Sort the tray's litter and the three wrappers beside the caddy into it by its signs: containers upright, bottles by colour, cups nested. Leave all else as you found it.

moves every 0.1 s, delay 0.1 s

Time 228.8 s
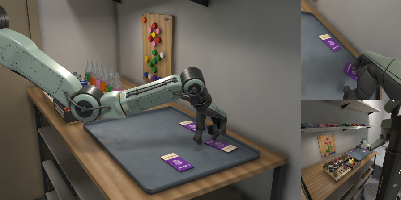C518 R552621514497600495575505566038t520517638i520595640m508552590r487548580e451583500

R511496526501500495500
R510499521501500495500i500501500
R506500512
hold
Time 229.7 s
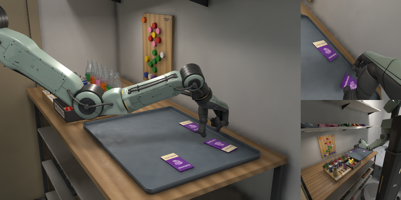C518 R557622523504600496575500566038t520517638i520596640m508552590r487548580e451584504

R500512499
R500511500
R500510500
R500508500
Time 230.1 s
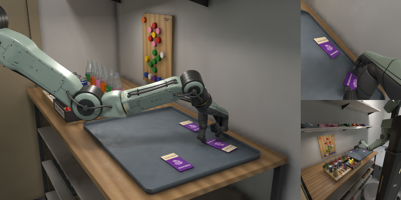C518 R556627523504600496575500566038t520517638i520596640m508552590r487548580e450585504

R500505500
R500505500
R500507500500500501500t501502497i501499497
R500508500t502505492i502495492
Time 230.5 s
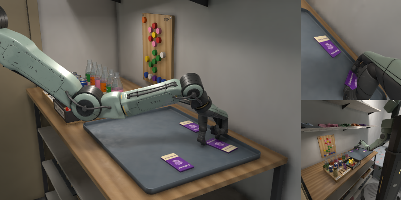C518 R557628523504600496575499566038t520517638i520595640m508552590r487548580e450585504

R500509500t502505492i502495492
R500507500t501505494i501495494
R499504500t500502499i500499500
R499503500t499501502i500497501m500500499r500500499
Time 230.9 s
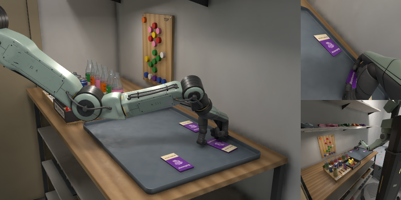C518 R557630523504600496575500566030t522522630i522591631m508552590r487548580e450585504

Rt499502502i500496501m500500497r500500497
Rm500499496r500500496
Rt501503499i501496498m500500496
Rm500500496r500500497
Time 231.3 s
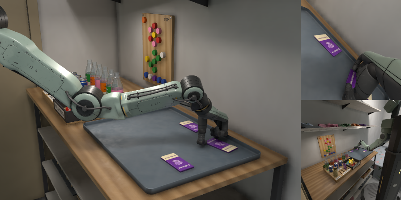C518 R557630523504600496575500566030t521522631i522590632m508552587r487549577e450585504

Rt501503499m500500497r500501497
Rm500500497
hold
R499502500
R499498500
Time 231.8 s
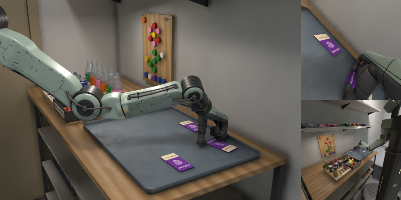C518 R557630523504600496575500566030t521522630i522590630m508552582r487549573e450585504

R499493500
R500485500t500504499i500496499m500501499r500500499
R498478501501500500500
R489472507503501501500t500505498i500496499m500501498r500501498
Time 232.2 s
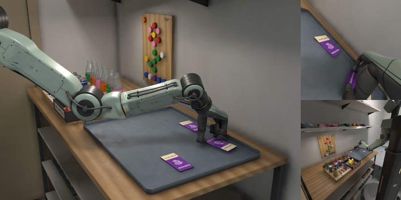C518 R556626523504600496575500566029t522523631i522589630m508553581r487550573e451585504

R477471515506502502500i501495499m501500498r500501497
R468475521508502503500t501506498m501500497
R462481525509502504500i501494499m500500497r500501497
R459486527510502505500
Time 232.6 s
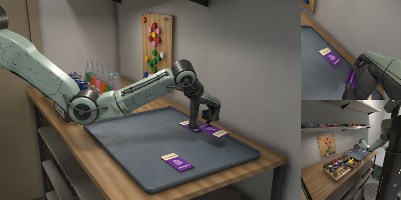C518 R543613532501600507577495563029t522523630i522589631m508553578r487551569e444592505

R458489527510502505500
R457490527511502505500t500506498m500501499r500501499
R457491527511502506500
R458491527511502506500
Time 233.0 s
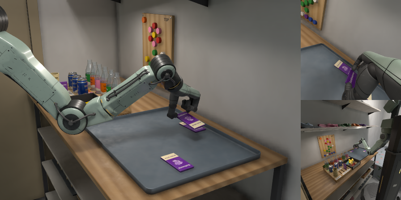C518 R526608543496598521580491560029t522523630i522589631m508554577r487552568e433601508

R458491527510502506500
R457492528510502506500
R457492528511501507500
R458491527511501507500
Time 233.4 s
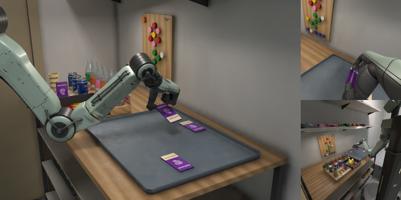C518 R507604555490593535582488555030t522523630i522589631m508554576r487552568e421608510

R458491527511501507500
R457491528511501507500
R457491528511501507500
R458491527510501508500
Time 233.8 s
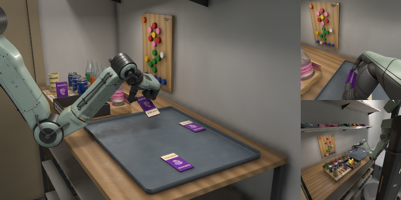C518 R486599570481583552585487551030t522523630i522589631m508554576r487552568e409614512

R459490527510500508500
R459490528511500508500
R459491528511500508500
R459491527510500508500
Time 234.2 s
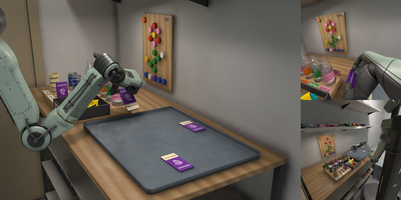C518 R469595581474573563587490549030t522523630i522589631m508554576r487552568e397618513

R459490527511499508500
R459490527511499508500
R459491527511500508500
R459492528511499508500
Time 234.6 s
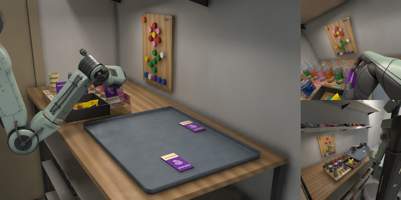C518 R450590593466559573588493547030t522523630i522589631m508554576r487552568e384620511

R459492528511499509500
R459493528512499509500
R459494528512499508500
R458495527512498508500
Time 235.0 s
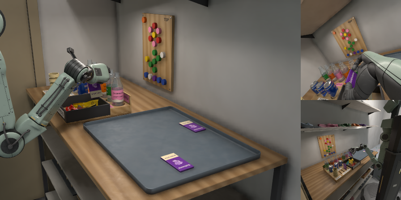C518 R431586607458541581588496548030t522523630i522589631m508554576r487552568e372621506

R458497527512498509500
R459500527512498509500
R459505526512499508500
R461514523510499506500
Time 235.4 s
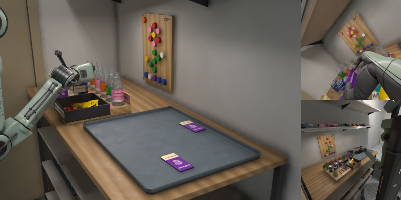C518 R410584620451518586587499550030t522523630i522589631m508554576r487552568e365620497

R463524519508499505500
R473526512505500504500
R483524506502501502500
R492516502
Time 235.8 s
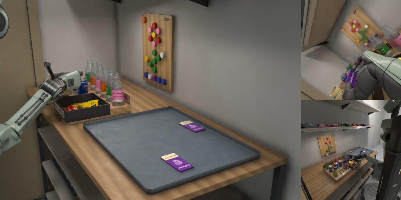C518 R397593626450508586587500550030t522523630i522589631m508554576r487552568e363618487

hold
hold
hold
hold
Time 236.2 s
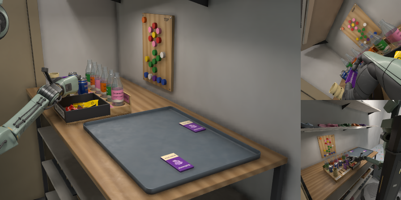C518 R397595626451508587587500550030t522523630i522589631m508554576r487552568e363618486

R500500501
R500501502501501501500
R500503503
R500504503
R500504503
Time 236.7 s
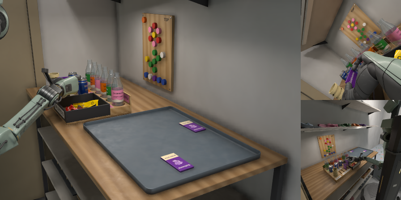C518 R397596627451507587587500549030t522523630i522589631m508554576r487552568e364618487

R500503503
R501503503
R501503502
R500503500
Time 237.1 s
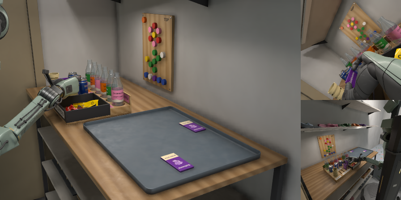C518 R397598628451507587587500549030t522523630i522589631m508554576r487552568e364618487

R500503498
R500504497
R500504498
hold
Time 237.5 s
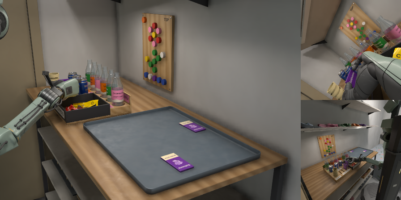C518 R397599628451507587587500549030t522523630i522589631m508554576r487552568e363618486

R500501500
hold
hold
R500505500
R500510500t499504499i500495498
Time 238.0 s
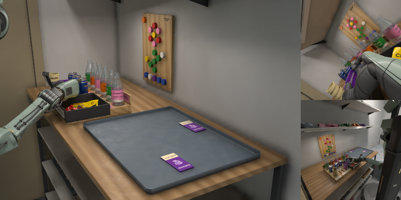C518 R397600628451507587587500549030t522523630i522589631m508554576r487552568e363618486

Rt500501500i500498500
Rt500500501i500500501
R500499500t500499502i500501502
Rt498499502i500502503
